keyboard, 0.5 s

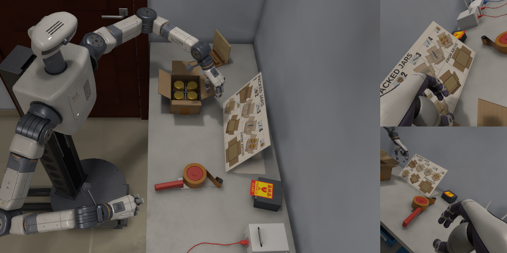R -132 1328 571, 22 91 36, 90 -33 27, 31, tips 15 24 124, 24 70 126, 6 69 125, -10 41 66, -21 39 59. L 200 1351 1159, 0 100 -5, -77 3 64, 33, tips 15 -23 124, 24 -71 125, 6 -71 125, -10 -40 66, -21 -39 60. Base. Camera 1550, 6 81 58, 100 -7 0

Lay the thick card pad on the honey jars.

L> d29 r5 w112 q19 l3
